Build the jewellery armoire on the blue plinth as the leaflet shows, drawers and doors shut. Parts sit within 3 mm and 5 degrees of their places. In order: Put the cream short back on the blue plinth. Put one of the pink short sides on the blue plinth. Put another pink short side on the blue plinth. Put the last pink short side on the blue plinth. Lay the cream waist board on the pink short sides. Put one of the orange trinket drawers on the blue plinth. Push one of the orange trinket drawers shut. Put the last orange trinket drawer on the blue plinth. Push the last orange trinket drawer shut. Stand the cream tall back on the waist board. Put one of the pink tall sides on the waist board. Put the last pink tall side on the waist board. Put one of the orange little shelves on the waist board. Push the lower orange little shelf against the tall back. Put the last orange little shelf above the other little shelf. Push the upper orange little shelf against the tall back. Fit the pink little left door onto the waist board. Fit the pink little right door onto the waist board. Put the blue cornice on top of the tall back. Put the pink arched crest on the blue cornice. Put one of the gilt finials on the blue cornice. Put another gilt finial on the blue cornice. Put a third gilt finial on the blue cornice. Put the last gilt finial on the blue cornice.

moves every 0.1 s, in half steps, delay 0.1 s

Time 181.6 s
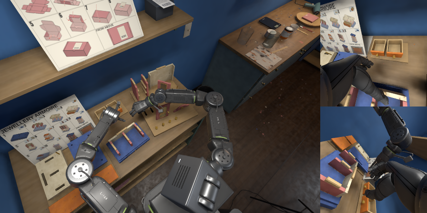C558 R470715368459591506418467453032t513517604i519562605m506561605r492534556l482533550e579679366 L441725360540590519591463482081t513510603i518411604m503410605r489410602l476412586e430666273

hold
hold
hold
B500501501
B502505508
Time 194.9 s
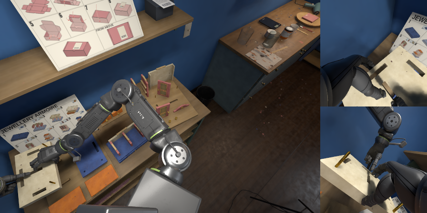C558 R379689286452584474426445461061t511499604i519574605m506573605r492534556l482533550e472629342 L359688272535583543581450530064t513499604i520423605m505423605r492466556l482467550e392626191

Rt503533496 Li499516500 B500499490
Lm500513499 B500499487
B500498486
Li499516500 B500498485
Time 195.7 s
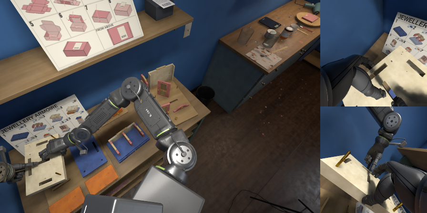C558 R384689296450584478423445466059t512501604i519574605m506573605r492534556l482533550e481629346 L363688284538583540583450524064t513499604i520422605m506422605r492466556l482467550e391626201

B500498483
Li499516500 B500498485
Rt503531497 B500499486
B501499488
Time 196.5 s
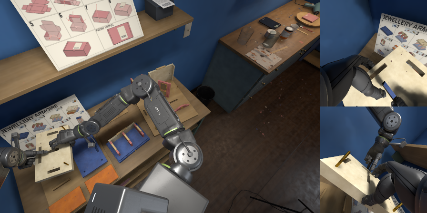C558 R391689307448584482421445473060t512500604i519574605m506573605r492534556l482533550e491629349 L369688297542583537585450517064t513499604i520422605m505422605r492466556l482467550e389626211

R495494491 B500500499
B499500497
B500499494
B500499491
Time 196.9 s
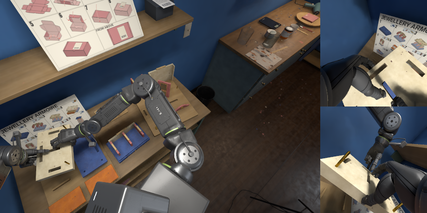C558 R391689308448584482421445473060t512500604i519574605m506573605r492534556l482533550e493629349 L369688298542583536585450516064t513499604i520422605m505422605r492466556l482467550e389626212

B500499488
B500499486
B500498485
B500498484
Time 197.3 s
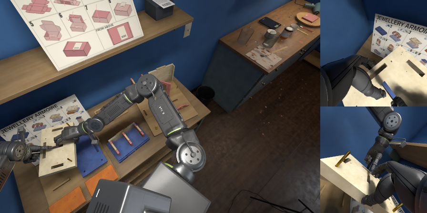C558 R394689312448584484420445476060t512500604i519574605m506573605r492534556l482533550e497629350 L372688303543583535586450514064t513499604i520422605m505422605r492466556l482467550e389626217

B500498483
B501498483
B500498483
Lm500514499 B500498483
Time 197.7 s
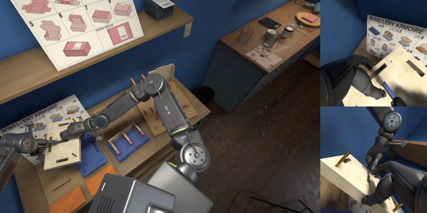C558 R399689318447584487419445480060t512500604i519574605m506573605r492534556l482533550e503629351 L376688310545583533586450509064t513499604i520422605m505422605r492466556l482467550e389626223

B500498484
Rt502531497 B500498486
B500499488
B500499490
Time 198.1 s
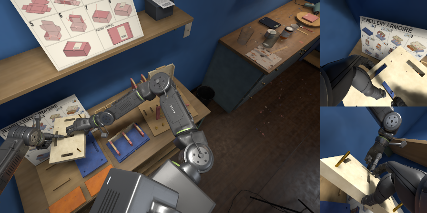C558 R404689324446584489418445483060t512500604i519574605m506573605r492534556l482533550e509629352 L381688317546583531587450505064t513499604i520422605m505422605r492466556l482467550e390626229

B500499493
B500499495
hold
B500500498
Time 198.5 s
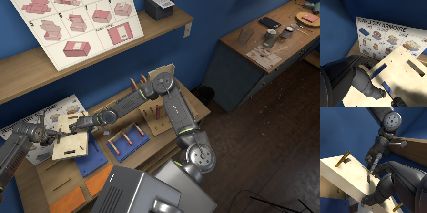C558 R406689327446584490418445485060t512500604i519574605m506573605r492534556l482533550e512629352 L383688320547583530587450503064t513499604i520422605m505422605r492466556l482467550e390626232

B500500497
B500499495
B500499492
Lm501514499 B500499490
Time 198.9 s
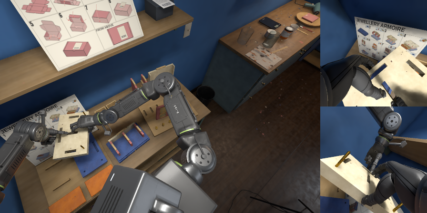C558 R407689328446584491417445486060t512500604i519574605m506573605r492534556l482533550e513629352 L384688321547583529587450503064t513499604i520422605m505422605r492466556l482467550e390626234

B500499488
B500498487
B500498485
B501498484
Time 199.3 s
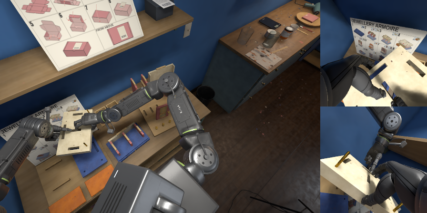C558 R411689331446584493417445489060t512500604i519574605m506573605r492534556l482533550e518629353 L387688326548583528587450500064t513499604i520422605m506422605r492466556l482467550e391626238

Lm499514499 B501498483
B500498482
B500498482
B500498482
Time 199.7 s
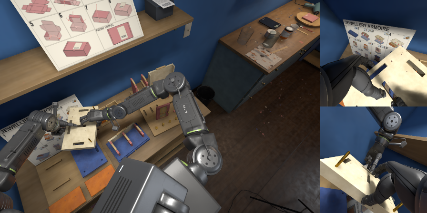C558 R416689337446584495417445493060t512500604i519574605m506573605r492534556l482533550e524629353 L393688333549583525587450496064t513499604i520422605m505422605r492466556l482467550e392626245

B500498483
Li499518500 B500498483
B500498485
B500498486
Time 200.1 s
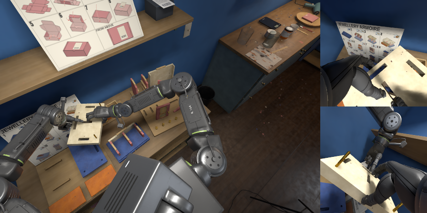C558 R423689342445584498416445497060t512500604i519574605m506573605r492534556l482533550e531629353 L399688339550583523586450491064t513499604i520422605m505422605r492466556l482467550e393626251

Lm500513498 B500499488
B500499489
B500499492
Rt501530497 B500499494
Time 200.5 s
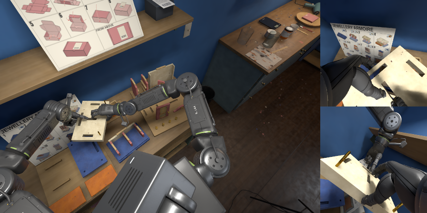C558 R427689346445584500416445500060t512500604i519574605m506573605r492534556l482533550e536629352 L403688344551583521586450488064t513499604i520422605m505422605r492466556l482467550e394626256

Lm500513499 B500500496
hold
Rt502530497 B500500498
B500499497
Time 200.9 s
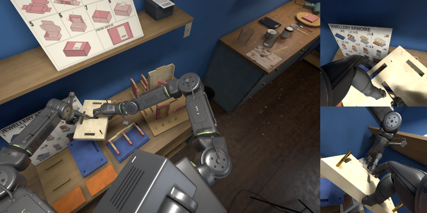C558 R429689347445584501416445501060t511500604i519574605m506573605r492534556l482533550e538629352 L405688345552583520586450487064t513499604i520422605m505422605r492466556l482467550e395626258

Lm500513500 B500499493
B500499491
B500499488
B500498486
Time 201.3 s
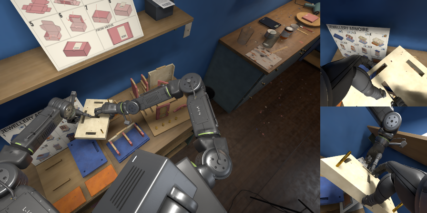C558 R431689349445584502416445503060t511500604i519574605m506573605r492534556l482533550e540629352 L407688347552583520585450485065t513499604i520422605m506422605r492466556l482467550e396626260

Rt503530497 Lm499514499 B500498484
B500498484
B500498483
Li499518499 B501498483
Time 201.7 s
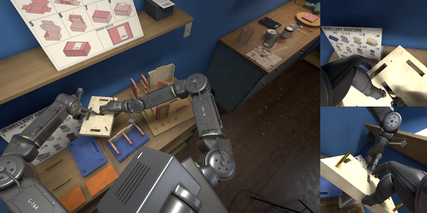C558 R437689353445584504417445506060t512500604i519574605m506573605r492534556l482533550e546629351 L413688352553583517585450482065t513499604i520422605m505422605r492466556l482467550e398626265

B501498483
L516500499 B500498484
Li499518500 B500498484
Lm500514499 B500499486
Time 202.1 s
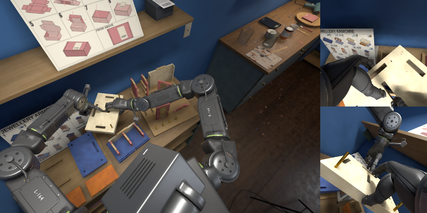C558 R443689357446584507417445510060t512500604i519574605m506573605r492534556l482533550e552629350 L419688358554583515584450478064t513499604i520422605m505422605r492466556l482467550e400626272

B500499489
B500499491
B500499493
Rt503529498
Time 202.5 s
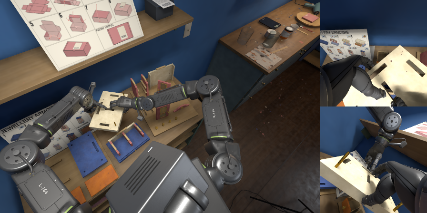C558 R448689359446584509417445513060t512500604i519574605m506573605r492534556l482533550e557629349 L424688361554583513583450475064t513499604i520422605m505422605r492466556l482467550e402626276

Lm501514499
B500500498
Li500519500 B500499496
B500499493
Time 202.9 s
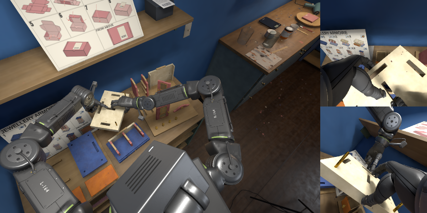C558 R449689360446584509417445514061t512499604i519574605m506573605r492534556l482533550e558629348 L425688362554583512583450474064t513499604i520422605m506422605r492466556l482467550e402626277

B500499491
Rt502531497 Li498518500 B500499489
B500499488
Rt502532497 Lm499514499 B500498486
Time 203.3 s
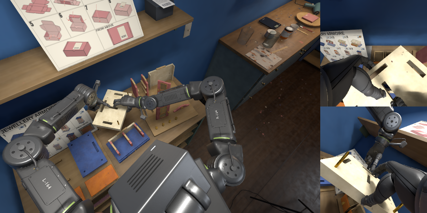C558 R453689362446584510418445516062t512499604i519574605m506573605r492534556l482533550e561629348 L429688364554583511582450472064t513499604i521423605m506423605r492466556l482467550e404626280

Lm499514500 B500498484
B500498483
B500498483
B500498483
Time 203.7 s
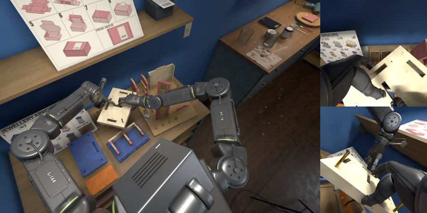C558 R459689365447584513419445520061t512500604i519574605m506573605r492534556l482533550e567629346 L435688368555583508581450468064t513499604i520423605m505422606r492466556l482467550e407626285

Rt502532497 Lm499514499 B500498482
Li499518501 B501498482
B501498483
B500498484
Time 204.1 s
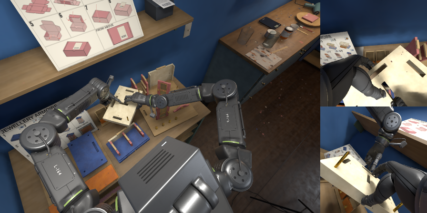C558 R467689368448584515420445524061t512500604i519574605m506573605r492534556l482533550e573629343 L443688373555583506579450464064t513499604i520422605m505422606r492466556l482467550e410626291

Li499518500m500514498 B500498485
B500499487
Rt502533496 Li499518499 B500499489
B500499490
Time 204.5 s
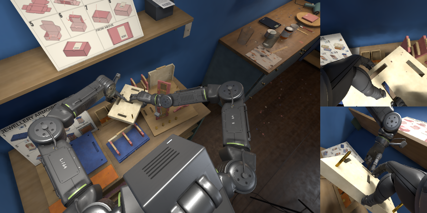C558 R474689370448584518421445527061t512500604i519574605m506573605r492534556l482533550e579629341 L450688376555583503577450461064t513499604i520422606m505423605r492466556l482467550e413626296

Lm500513499 B500499492
B500499494
hold
B500500498
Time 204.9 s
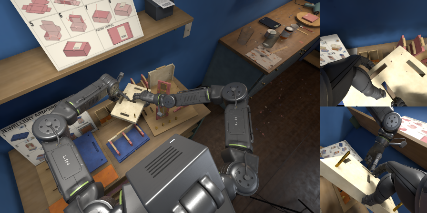C558 R477689372449584519421445529060t512501604i519574605m506573605r492534556l482533550e582629340 L454688378555583502576450459064t513499604i520422605m505423605r492466556l482467550e415626299

B500500494
B500499491
hold
hold
